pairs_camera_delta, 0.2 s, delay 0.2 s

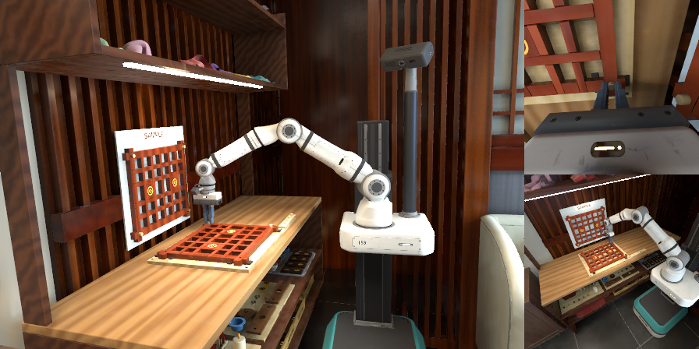R -221 193 1585, 5 99 15, -95 0 32, 11. Base. Camera 455, -5 -99 -15

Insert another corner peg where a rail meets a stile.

position x=+0 y=+1 z=+0 grip=+11 | base forward=+0 left=+0 turn_left=+0.0
